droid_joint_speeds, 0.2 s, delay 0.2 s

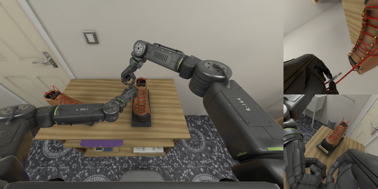R joints 87 5 -89 55 114 -73 -32, 543 69 305, -28 -13 -95, 12 98 -17, 0, tips 14 33 91, 16 43 92, 5 38 54, -8 36 48, -18 34 44. L joints 62 44 -96 119 -27 -51 14, 547 68 274, 96 18 -21, -18 98 1, 1, tips 15 -30 90, 15 -50 91, 5 -37 62, -8 -34 55, -18 -32 50. Torso joints 853. Base. Head 0 50. Camera 132 1 718, 64 0 -77, 0 -100 0

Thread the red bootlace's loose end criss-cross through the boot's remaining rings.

[0.00, 0.00, 0.00, 0.00, 0.00, 0.00, 0.00, 1.00, 0.000, 0.000, 0.000, 0.000, 0.000, 0.000, 0.000, 0.000, 0.000, 0.000, 0.000, 0.000, 0.000, 0.000, 0.000, 0.00, 0.00, 0.00, 0.00, 0.00, 0.00, 0.00, 1.00, 0.000, -0.009, 0.001, -0.001, 0.012, 0.001, 0.000, 0.000, 0.000, 0.000, 0.000, 0.000, 0.000, 0.000, 0.000, 0.000, 0.000, 0.000, 0.00, 0.00, 0.00]
